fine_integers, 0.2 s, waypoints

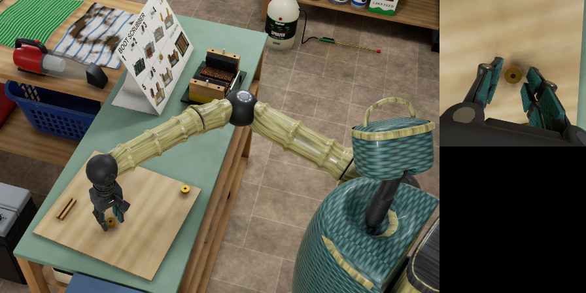R 690 332 44, 1 0 -100, 22 98 0, 42. Camera -99 867 1417, 40 -53 -75, -76 -64 5
69046,33183,4381,3499,31123,1,4177

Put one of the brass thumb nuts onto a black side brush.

69000,33177,3121,3628,31100,13,4175
